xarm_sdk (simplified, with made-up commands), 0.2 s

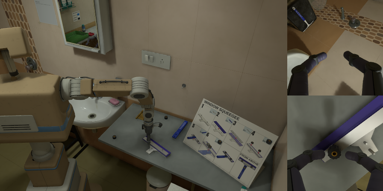R 110 -626 26, 0 0 -100, -100 -2 0, 38, tips 0 -27 130, 0 27 131. L 452 286 271, 86 9 -51, 42 46 78, 35, tips 0 26 146, 0 -25 146. Base. Camera -891 -566 1076, 82 -3 -57, -4 -100 -1
right.set_servo_cartesian([110.2, -625.7, 25.8, -179.9, 0.2, -88.8])
right.set_gripper_position(255)
right.move_thumb(0.0, -27.3, 130.0)
right.move_index(0.0, 27.0, 130.7)
left.set_servo_cartesian([451.9, 285.8, 270.7, 123.1, 20.9, 108.9])
left.set_gripper_position(236)
left.move_thumb(0.0, 26.2, 146.1)
left.move_index(0.0, -25.5, 146.2)
base.move(0.0, 0.0, 0.0)

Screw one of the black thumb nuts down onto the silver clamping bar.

right.set_servo_cartesian([110.2, -627.6, 25.2, -179.4, 0.1, -62.8])
right.set_gripper_position(256)
right.move_index(0.0, 27.3, 130.8)
left.set_servo_cartesian([451.9, 285.8, 270.6, 123.1, 20.8, 108.9])
left.move_thumb(0.0, 26.4, 146.2)
left.move_index(0.0, -25.8, 146.2)
base.move(0.1, -0.1, 0.0)
